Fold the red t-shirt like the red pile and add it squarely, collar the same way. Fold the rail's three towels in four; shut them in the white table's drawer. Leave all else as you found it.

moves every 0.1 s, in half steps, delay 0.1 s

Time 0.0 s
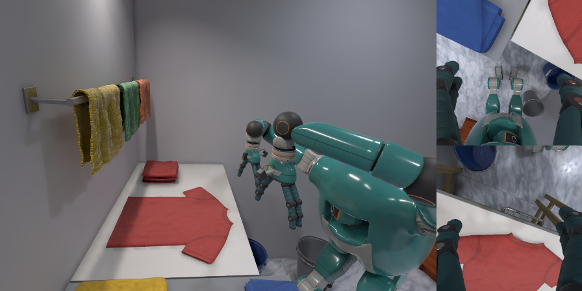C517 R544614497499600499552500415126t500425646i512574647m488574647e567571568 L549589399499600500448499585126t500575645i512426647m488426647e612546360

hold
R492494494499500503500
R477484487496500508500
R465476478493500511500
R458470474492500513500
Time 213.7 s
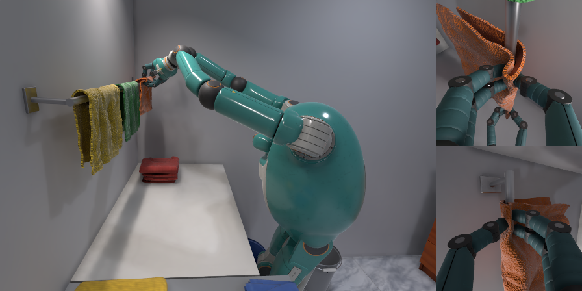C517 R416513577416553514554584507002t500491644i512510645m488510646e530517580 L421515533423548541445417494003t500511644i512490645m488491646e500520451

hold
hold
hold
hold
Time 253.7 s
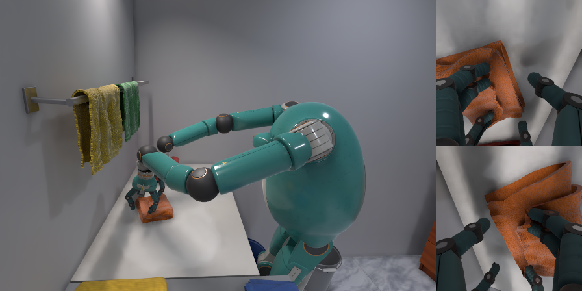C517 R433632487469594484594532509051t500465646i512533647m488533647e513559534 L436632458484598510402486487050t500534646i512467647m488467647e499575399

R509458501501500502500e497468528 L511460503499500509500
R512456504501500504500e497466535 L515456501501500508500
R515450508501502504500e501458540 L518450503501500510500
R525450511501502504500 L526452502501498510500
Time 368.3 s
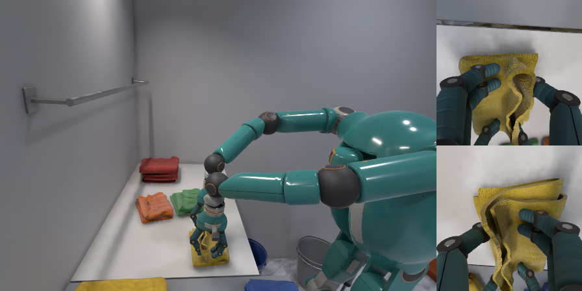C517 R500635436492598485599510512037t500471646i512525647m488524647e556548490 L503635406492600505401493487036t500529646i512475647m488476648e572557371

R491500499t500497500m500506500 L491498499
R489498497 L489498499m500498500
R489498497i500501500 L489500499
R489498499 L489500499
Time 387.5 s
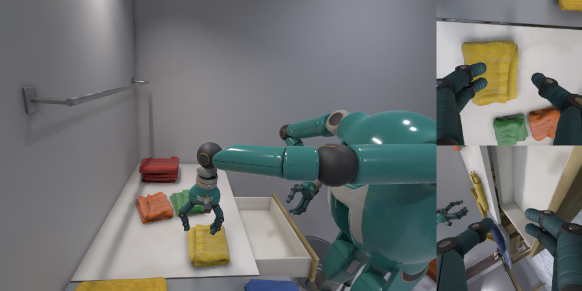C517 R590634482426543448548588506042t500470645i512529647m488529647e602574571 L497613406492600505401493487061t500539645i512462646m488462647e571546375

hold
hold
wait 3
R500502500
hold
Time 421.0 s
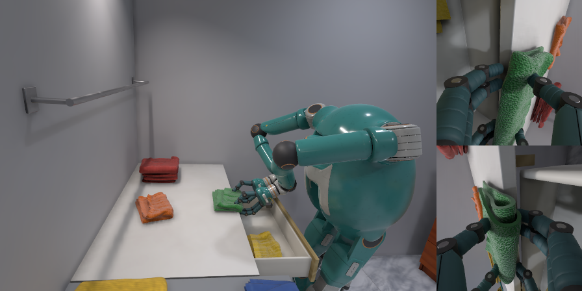C517 R534644516410539483540592501030t500468646i512514647m488517646e564578582 L537644487416553493447416492029t500531646i512485647m488485647e564563440

Ri500494500m500496500 L500496500i500506500m500505500
Ri500494500m500496500 Li500506500m500505500
R500500500i500494500m500496500 L502500499i500506500m500505500
Ri500494500m500495500 Li500506500m500506500
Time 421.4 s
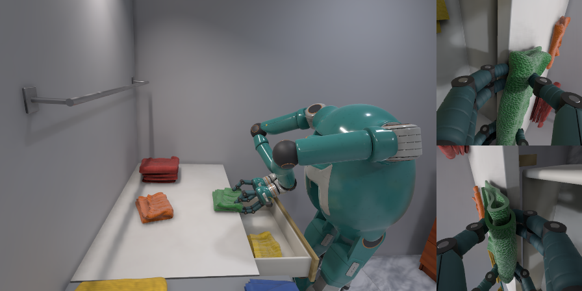C517 R534643516410539483540592501025t500468646i512507647m488512646e564577583 L537643487416553493447416492023t500531646i512492647m488491647e564563440

Ri500494499m500495500 L500500500i500506500m500506500
Rm500495500 Lm500506500
Rm500495500 Lt500494499i500505498m500504498
Rm500495500 L498500501501500502500t500492499i500506497m500504498
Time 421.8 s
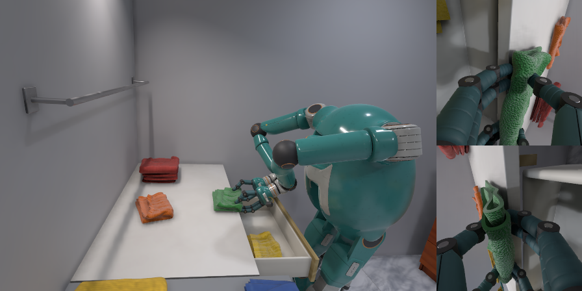C517 R534643516410539483540592501019t500468646i512501647m488507647e564577583 L538643487416554493447416492017t500531646i512497648m488497647e564563440

Ri500499500m500495500 Li500507497m500503498
Rt500504499i500497499m500498499 Lt500494499m500503499
Rt500513497i500491496m500493496 Lt500494499i500505498m500504499
Rt500521494i500486493m500488493 Lt500493498i500505497m500505498
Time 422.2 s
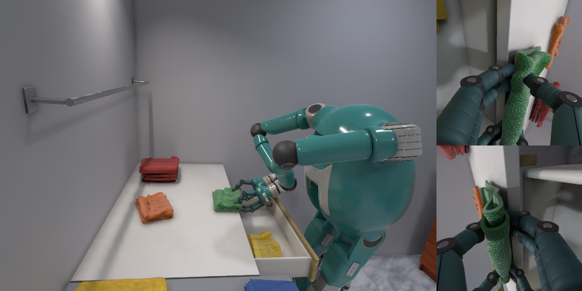C517 R534643516410539483540592501016t500468645i512500646m488502647e564577583 L537643487415553493448415491009t500526645i512501646m488499646e564563440

Rt500521493i500485491m500486492 Lt500492498i500506497m500506498
Ri500487492 Lt500491497m500506497
R502500499t500518494m500487494 Lt500490497i500507497m500507497
hold
Lt500489497i500508496m500507496
Rt500518494 Lt500488496m500508496
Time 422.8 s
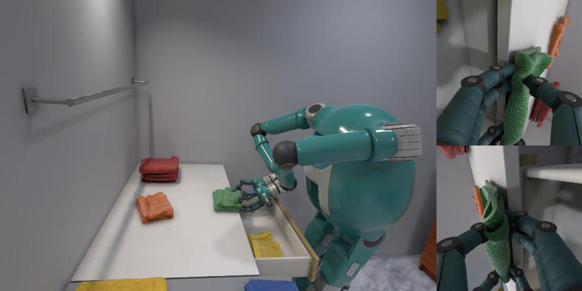C517 R535643516410539483540592501006t500475644i512497645m488498645e564577583 L537643488415553493448415492006t500525645i512502646m488501645e564563440

Lt500487496i500509495
Rt500519494 Lt500486496i500510495m500509496
R500498500501498497500 L502498499501500497500t500486495m500510495
R501496502501498491500e491482503 L506494500501500491500t500485495i500511494
R503494501500500487500m500487493 L509492501501500489500t500484494m500511494
R503492501501500485500 L509492501502500487500t500483494i500512493m500512494
R503490501501498483500 L509490501502500487500i500513493m500512493
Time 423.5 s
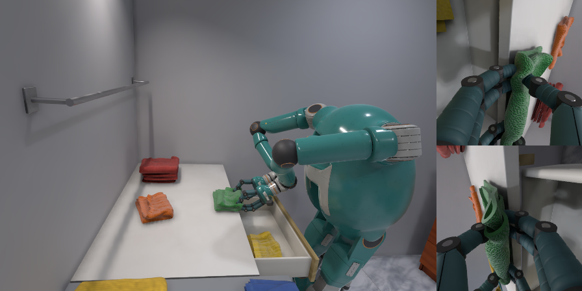C517 R535643516412544482545589502006t500475644i512498645m488499645e563575583 L539642488418557493443418491006t500524645i512502646m488501646e563561438

R506490500501498483500 L511492501501500485500t500482494m500513493
R509492501500498481500 L513492502503500484500t500481493i500514492
R507492502501498478500 L513490502503500482500t500480493m500514492
R507490502501498477500 L515492501504502480500
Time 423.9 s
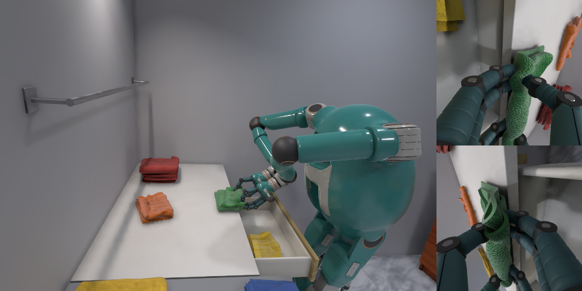C517 R536641516419556481556583503006t500476644i512498645m488499645e562568586 L541640488425566495435425490005t500523645i512501646m488501646e562558435

R509490503503498476500 L515492501504500480500e496478482
R513492502502498474500 L517492501503500478500m500515492
R516490503501498472500 L520494502503502478500
R520492504501498472500 L522496501503502476500i500515491
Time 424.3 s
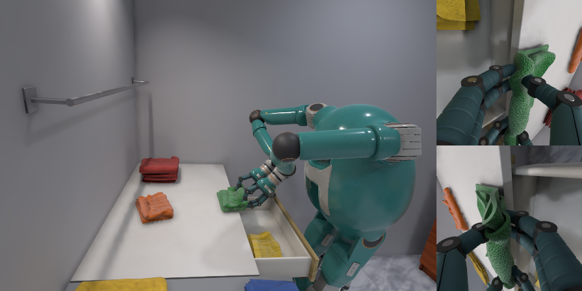C517 R539639517431570481570571505005t500476644i512498645m488499645e561559588 L545638488436577497424436488005t500523645i512501646m488501646e561554431

R524492503501498472500m500486492 L522494503503500476500
R527492504503498472500i500486492 L526496502503500476500
R529494505503498472500 L530500503503500478500
R534498506502498474500e498462501 L535504503503500478500
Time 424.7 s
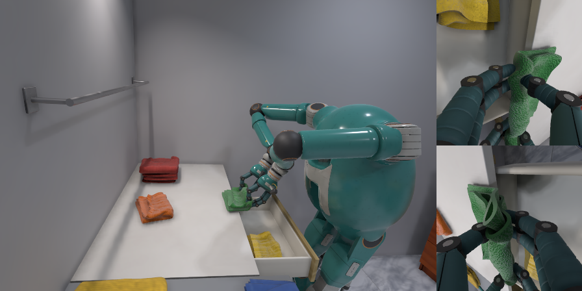C517 R544637518447583481583555507005t500476644i512498645m488499646e561549590 L550638489451587499414451488005t500522644i512500646m488500646e561552426

R540502506502498474500e497472499 L537506503504500480500
R538504506503498476500e500480500 L531506504504500482500
R532508506501498478500 L520508502503500482500t500482493
R520508504501500485500 L506510500501500489500
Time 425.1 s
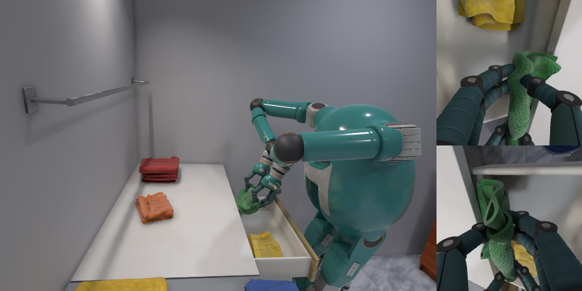C517 R553638519465592482592538509005t500476644i512498646m488499646e561543590 L558639490465594502407465487004t500522644i512500647m488500647e560553424

R509512501501500491500 L500514500
R498514501 L496514499499500503500e500502506
R491518499501500502500 L491516497499500504500
R487520498499500504500 L486518496499500504500
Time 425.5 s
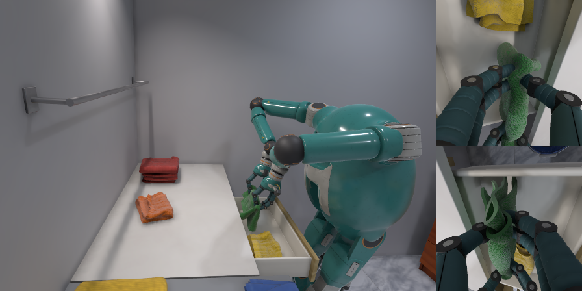C517 R555640519471594482595531510005t500477644i512498646m488499646e560543590 L559641490469595502406469487004t500522644i512500647m488500647e561554423

R482520497499500504500 L484518497499500504500
R485516499499500504500 L487514498
hold
R498500501 L497500499
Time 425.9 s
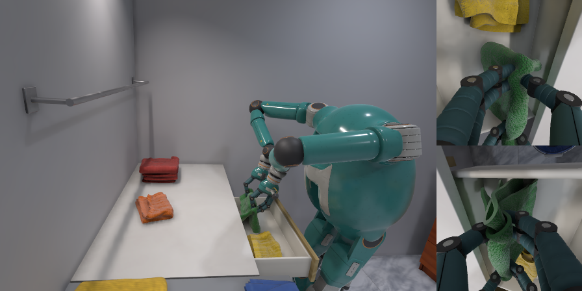C517 R552645518468593482594534510005t500476644i512498646m488499646e560547589 L556645490466594502407466487004t500522644i512500647m488500647e561556424

hold
L500500500
hold
hold
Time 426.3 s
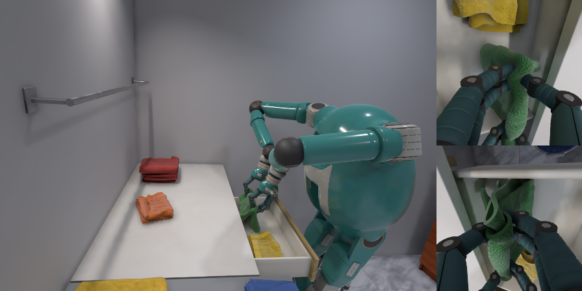C517 R552645518468593482594534510005t500476644i512498646m488499646e560547589 L555645490466594502407466487004t500522644i512500647m488500647e561556424

hold
hold
hold
hold
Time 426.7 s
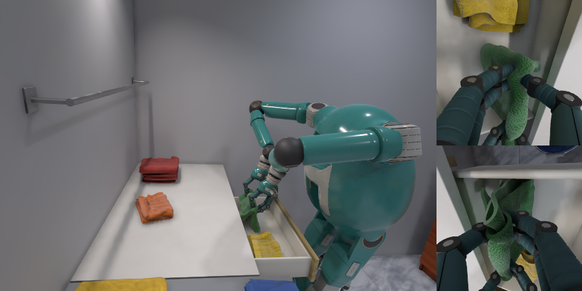C517 R552645518468593482594534510005t500476644i512498646m488499646e560547589 L555645490466594502407466487004t500522644i512500647m488500647e561556424

hold
hold
hold
hold
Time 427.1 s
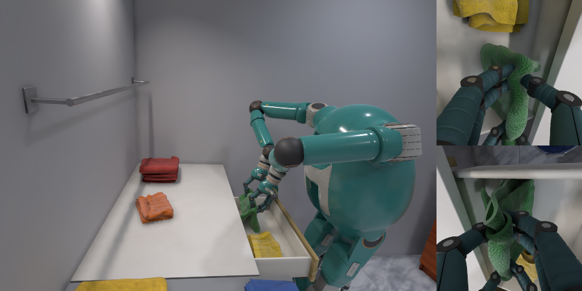C517 R552645518468593482594534510005t500476644i512498646m488499646e560547589 L555645490466594502407466487004t500522644i512500647m488500647e561556424

hold
hold
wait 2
R500498500500500506500 L499498498500500506500
R497496499500502513500 L497494499498500513500
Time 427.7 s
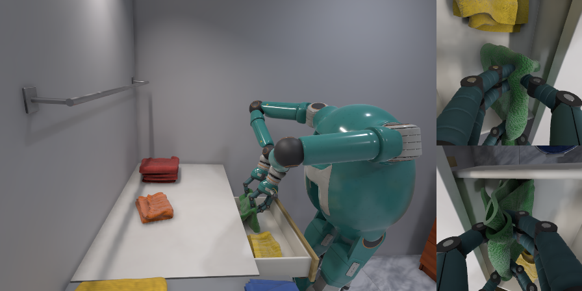C517 R552645518468593482594534510005t500476644i512498646m488499646e560547589 L555645490466594502407466487004t500522644i512500647m488500647e561556424

R499494498499502515500 L497494499497498518500
R497494499497502518500 L497494499498498520500
R497496499497500522500t500518493 L499496498496500520500
R497498497497500524500 L497498497497500522500
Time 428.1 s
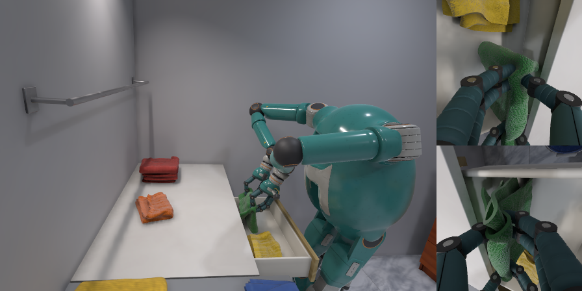C517 R551643518458589482589544508005t500476644i512498645m488499646e560551589 L555644489455589500412455487004t500522644i512500646m488500647e561557426

R497500499498502526500 L497500497496498527500e504508532
R499502498497504528500 L497504499497498528500
R499506498499502528500 L497504499496498527500
R497508499498502526500 L499508498496498525500
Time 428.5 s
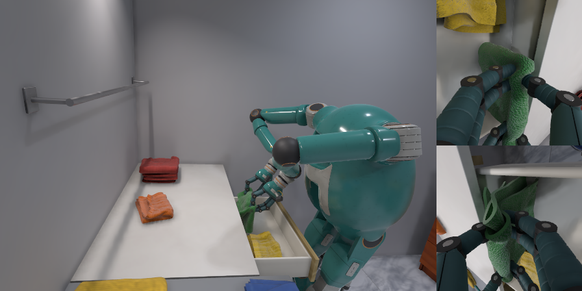C517 R550643518441578481579561506005t500476644i512498645m488499645e562560589 L554644489438579497422439488004t500522645i512501646m488501646e562559433

R497506499497502524500 L497508499497500522500
R500508500498502520500 L498508501498500520500
R500510500499502517500 L500508500497498518500
R498508501499502515500 L499508498497498516500
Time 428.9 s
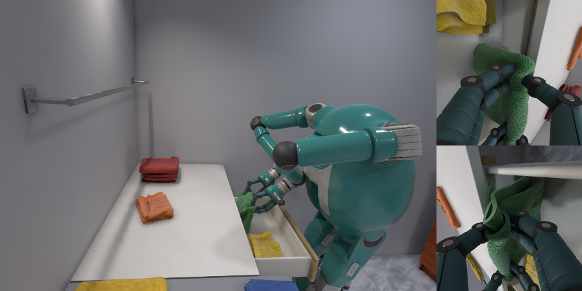C517 R550644517428567481567574504005t500476644i512497645m488499645e564569588 L553645489426567495433426490004t500523645i512501646m488501646e564564439

R497504499499500509500 L499506498499500509500
R500502500
hold
L500500500
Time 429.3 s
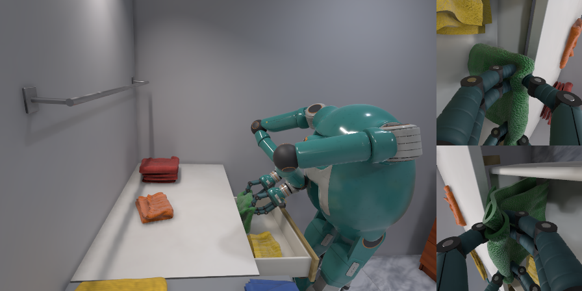C517 R549645517423561481562578504005t500476644i512497645m488498645e565573587 L553646489421562494439421490004t500523645i512501646m488501646e565566441

hold
hold
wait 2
R497506499501500502500e496502493 L497508499
R496514499e497508491 L496514499499500503500
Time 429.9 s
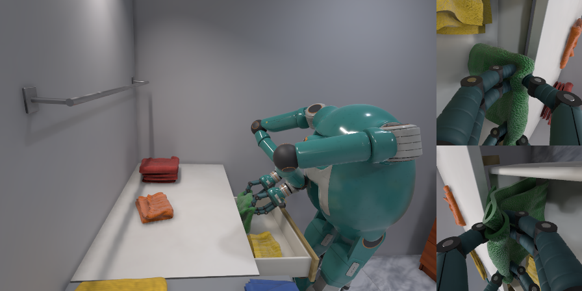C517 R549646517423561481562578504005t500476644i512497645m488498645e565573587 L553646489422562494439422490004t500523645i512501646m488501646e565566441

R497516499e500512494 L497516499
R503514501499500503500e503512497 L502514499501500502500
R511512503 L511512503
R520510504499500498500 L520510504500500500500
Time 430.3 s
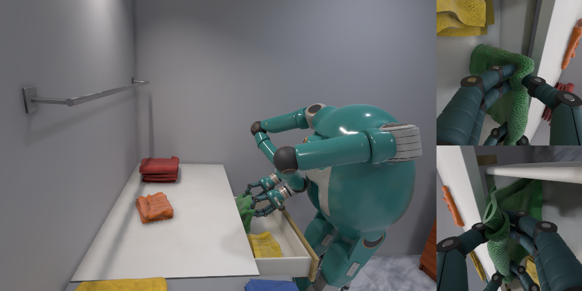C517 R549649517423560481561579504005t500476644i512497645m488498645e564575585 L552649488421561494440421491004t500523645i512501646m488501646e566569442

R528510503501500496500 L528510503501500497500
R531508504501500496500 L532508502501500496500e506508511
R531508504500500494500 L533508504500500494500
R529506505499500492500 L529506505501500491500
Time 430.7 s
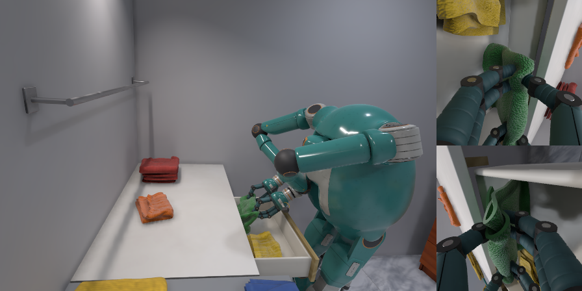C517 R554651518424562481563578504005t500476644i512497645m488498645e566578586 L558652489422562494438422490004t500523645i512501646m488501646e568571444

R527506504501500491500 L527506504501500491500
R524506503501498491500 L524506503501500491500
R522508503501498489500 L522508501503500489500
R518508504500500487500 L517508501502500487500
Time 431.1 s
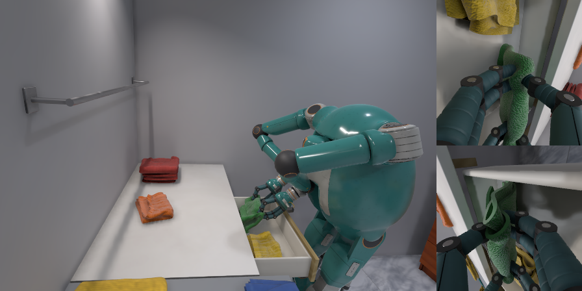C517 R560653519428567481568574504005t500476644i512497645m488499645e567579586 L564653490426567495434426490004t500523645i512501646m488501646e568573444

R516506503500500487500 L513508502502500487500
R511506503501498489500 L511506503501500489500
R507504502 L507504502
R503500501501500497500 L502502499501500497500
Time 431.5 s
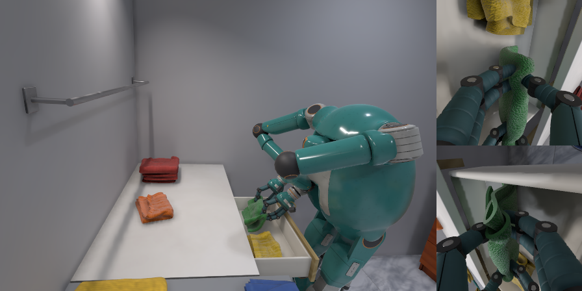C517 R564654520435573481574567505005t500476644i512498645m488499645e568578588 L568655491433574496427433489004t500523645i512501646m488501646e568573442

hold
hold
L500500500
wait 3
R498504501500500494500 L497504499500500494500
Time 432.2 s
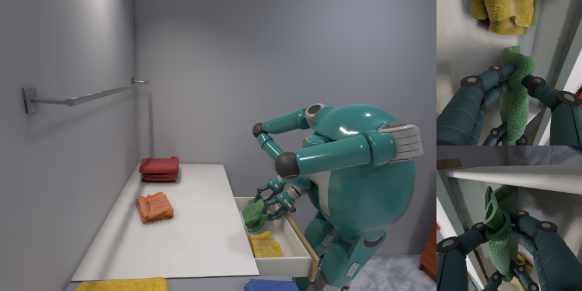C517 R565654520436574481575566506005t500476644i512498645m488499645e567578588 L568655491433574496426433489004t500523645i512501646m488501646e568573442

R496508501500500487500 L497508499501500489500
R494510500501498485500 L496510499503500484500
R494512500501498483500 L496512499504500482500
R494514500501498478500 L493512498504502480500
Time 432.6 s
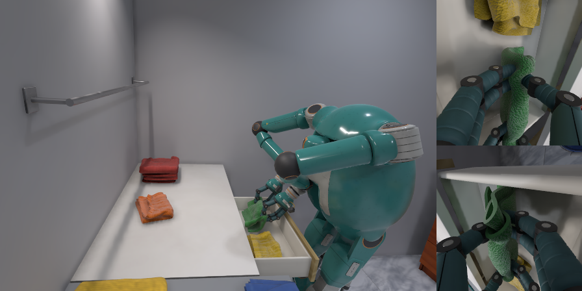C517 R564656520441579481579561507005t500476644i512498645m488499645e566575588 L568657491439579497422439488004t500522645i512501646m488501646e567573439

R494516502503498476500 L494514500503502476500e491486473
R492516503502498474500 L493518498502500474500e492486475
R492518501502498474500 L491518499504500473500
R494518500504498473500 L491516499504500473500
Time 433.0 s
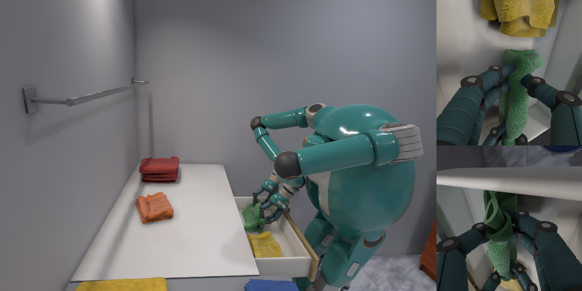C517 R563660520456588481588546509005t500477644i512498645m488499645e563568588 L567660491454589499412454488004t500522644i512501646m488501647e565570433

R494516500503498476500 L493516498504502475500
R496514501501498478500 L496514499503500478500
R496512501502500480500 L496514499502500480500
R496512501503500482500e480476479 L496512499503500482500
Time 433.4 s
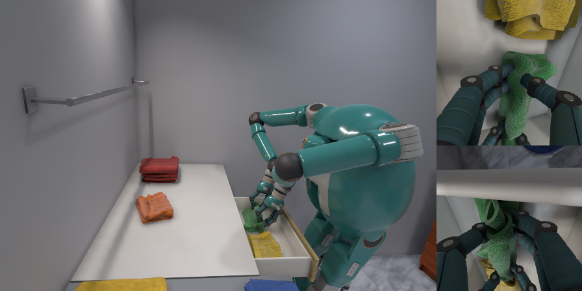C517 R562663519473595482595529511005t500477644i512498646m488499646e560562586 L566664491471596502405471487004t500521644i512500646m488500647e564569428

R496510501501498485500e483480480 L497510499502500487500
R496506501501500491500e492490490 L499508496501500491500
hold
L499502498500500500500
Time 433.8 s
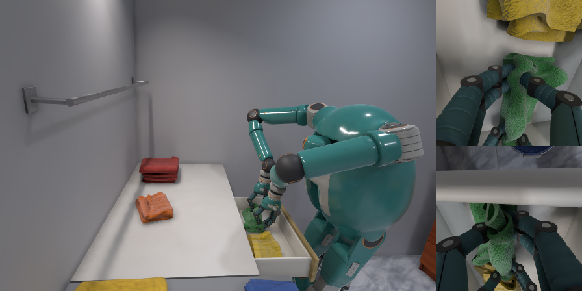C517 R561665519483597483597519511005t500477644i512498646m488499646e557558582 L565666491480598504403481487004t500521644i512500647m488500647e564570426

hold
hold
hold
hold
R505500503501500497500 L502498499499500498500
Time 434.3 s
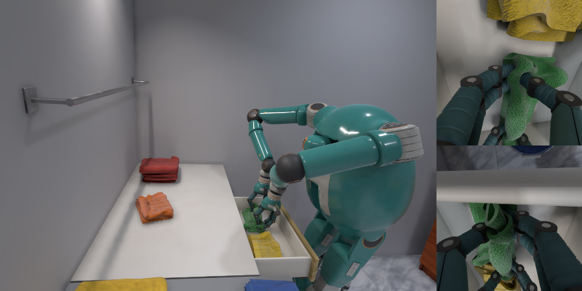C517 R561665519483597483598519511005t500477644i512498646m488499646e557558582 L565666491480598504403481487004t500521644i512500647m488500647e564570425

R509496503501500496500 L506494500501500496500
R509494503502500493500 L510492499500500494500
R511492503501500491500 L513492500499500492500
R518496503501498491500 L515494501501500491500
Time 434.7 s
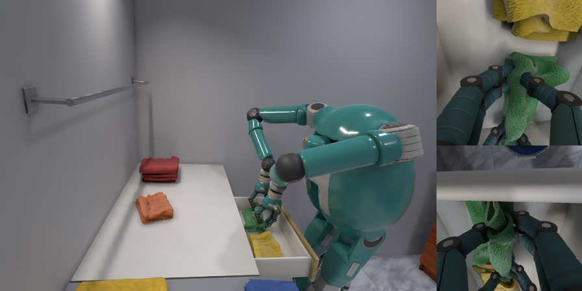C517 R563663519486598484598515511005t500477644i512498646m488500646e556556582 L567664491484599504402485487004t500521644i512500647m488500647e564569425

R520500504501498489500 L520498502503500489500
R520502502502500487500t500517494 L522502501502500487500e499498498
R520502502502500487500 L519504500500500487500
R518506503501500489500 L517506501501500489500
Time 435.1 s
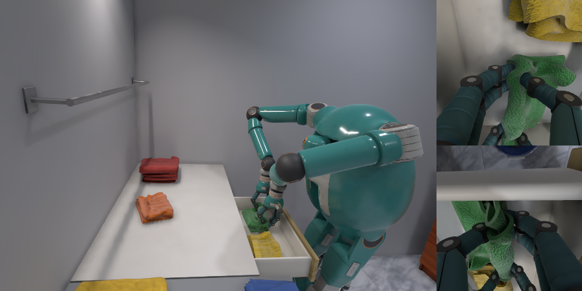C517 R567663520495599485599507512005t500477644i512499646m488500646e556554581 L571664491492600506401493487004t500521644i512500647m488500647e564568424

R513508502501500491500 L515508501501500491500
R511510503502500493500 L511510501502500493500
R509508501501498496500 L509510501500500494500
R507506502 L506508500
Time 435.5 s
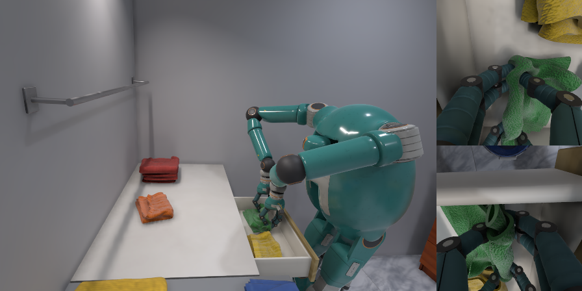C517 R571665520501599486599501513005t500477644i512499646m488500646e555554579 L574665492498600507401499487004t500521644i512499647m488500647e564570424

R503502501499500498500
Lm500517490
hold
hold
R501504502501500502500 L502506499501500502500
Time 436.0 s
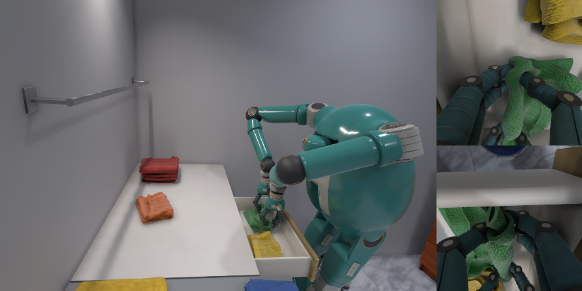C517 R571665520502599485599500513005t500477644i512499646m488500646e555555579 L574666492499600506401500487004t500521644i512499647m488500647e565570424

R501508502500500506500 L502510499500500506500
R500510500499502509500 L501512497499500509500
R499510503499502509500 L499512498499498509500
R499508503 L500510500
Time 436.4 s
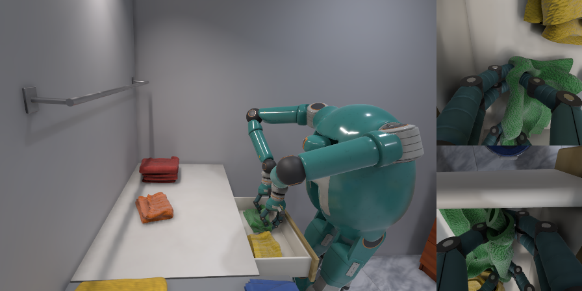C517 R571666520497599485599504513005t500477644i512499646m488500646e556557580 L575667492494600506401495488004t500521643i512499647m488500647e565571425

hold
hold
R492504501501500502500 L491508499499500503500
R485504501499500504500 L484508497499500504500
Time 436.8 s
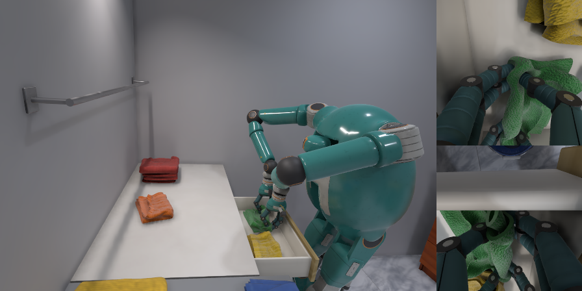C517 R571667520495599485599507513005t500477644i512499646m488500646e556559581 L575667492492599506401493487004t500520643i512499647m488499647e565572425

R481506500500502506500 L479510494497500505500
R478506499499502509500 L475510494498500507500
R477506499499502509500 L471510495499498509500
R474506498499500509500 L466510494499498511500
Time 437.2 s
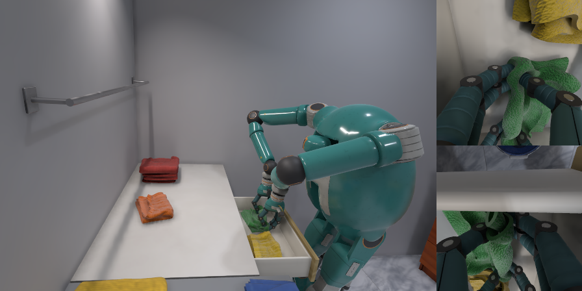C517 R568668520489598484598513512005t500477644i512499646m488500646e557560581 L571668491487599505402488487004t500520643i512499647m488500647e565571425

R470504497499500509500 L464510493499500509500
R468504498501502508500 L463510491498500507500e497494505
R468506498500502506500 L461510492498498507500
R470506497500500506500 L464510493498498507500
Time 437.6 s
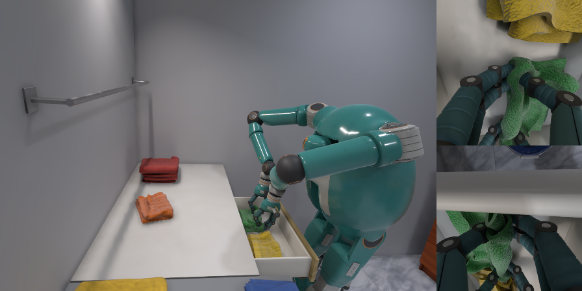C517 R562668519483597484598519511005t500477644i512499646m488500646e557560582 L564668491480598504403481487004t500521643i512500647m488500647e565571426

R472504499500500506500 L468508492497500505500
R474504498499500504500 L470508493497500505500
R476504497499500503500 L472510492
R478504499499500503500 L477508495499498503500
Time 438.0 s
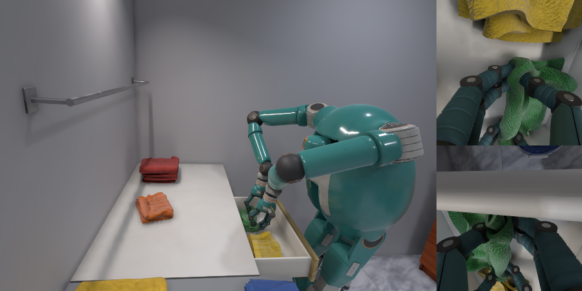C517 R556668518479596483597523511005t500477644i512499646m488499646e557561581 L558668490476597503403477488004t500521644i512500646m488500647e564570426

L484508495
hold
R496502501
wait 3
Ri500486492 Lm500516491
R498502501501502497500t500510497i500497497m500497497 L497508497501500497500t500490497i500504496m500504496
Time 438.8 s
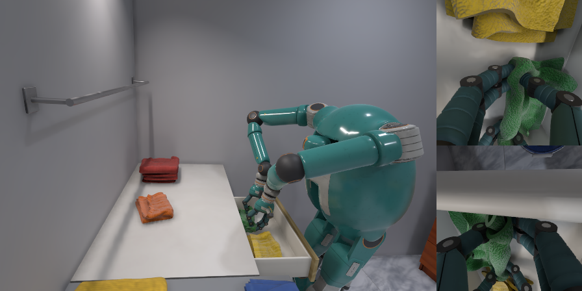C517 R555668518478596483596524511005t500477644i512499646m488499646e557560581 L557668490475597503404476487004t500521644i512500646m488500647e564570426

R501502502501500496500t500497500i500519501m500519501 L499506496501500496500t500504501i500482501m500482500
R501502502501500496500t500488502i500529501m500533501 L501506497500500494500t500514502i500468501m500471500
R503500501501500496500t500486502i500534500m500531500 Lt500517502i500469500m500473500
R503498501501500496500t500486501i500526499m500523499 L502502499501500496500t500517502i500477499m500476499
